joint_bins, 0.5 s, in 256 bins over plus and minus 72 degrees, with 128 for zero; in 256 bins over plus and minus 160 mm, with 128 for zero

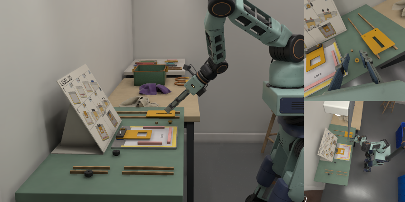R joints -36 57 -57 145 -27 -58 -124, 479 -137 78, 69 -19 -70, -26 -96 0, 40. Torso joints 418. Base. Camera 424 1607 514, 8 -97 -23, -100 -7 -2

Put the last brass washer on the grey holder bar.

130 134 133 127 133 124 127 73 128 128 128 128
